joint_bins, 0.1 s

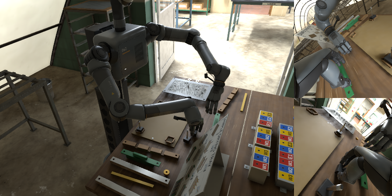R joints 45 29 -56 82 83 -64 -57, 528 11 28, 0 0 -100, -20 98 0, 26, tips 16 26 123, 25 68 125, 6 69 125, -14 64 121. L joints 48 65 -62 100 103 -50 -48, 549 173 97, 0 0 -100, -17 98 0, 54, tips 17 -12 124, 27 -81 125, 6 -82 125, -16 -82 121. Torso joints 736. Base. Camera 920 -827 893, -54 62 -57, 78 62 -6

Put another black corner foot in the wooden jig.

128 128 128 128 128 128 128 29 128 128 128 128 128 128 128 128 128 128 127 128 128 128 128 128 128 128 128 144 128 128 128 128 128 128 128 128 128 128 128 128 128 128 128 128
